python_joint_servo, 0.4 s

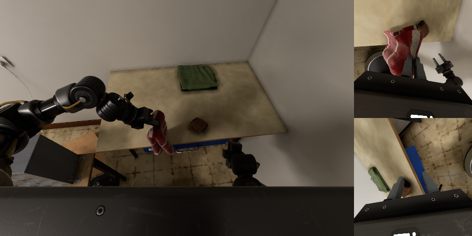R joints -7 31 -51 121 55 -67 100, 374 -258 915, 57 -8 -82, -81 11 -58, 50. L joints 54 39 -66 122 -66 -25 151, 438 98 1070, 19 -54 -82, -11 -84 53, 8. Torso joints 945. Base. Head 0 58. Camera 117 0 1626, 53 0 -85, 0 -100 0
right.servo_j([-0.127, 0.541, -0.889, 2.110, 0.967, -1.167, 1.748])
right.gripper.move(0.050)
left.servo_j([0.937, 0.679, -1.158, 2.137, -1.157, -0.428, 2.641])
left.gripper.move(0.008)
torso.move(0.945)
base.move(0.000, 0.000, 0.000)
head.move(-0.001, 1.014)

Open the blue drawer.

right.servo_j([-0.128, 0.541, -0.889, 2.111, 0.968, -1.166, 1.747])
left.servo_j([0.936, 0.680, -1.157, 2.139, -1.155, -0.427, 2.637])
left.gripper.move(0.004)
head.move(0.001, 1.013)
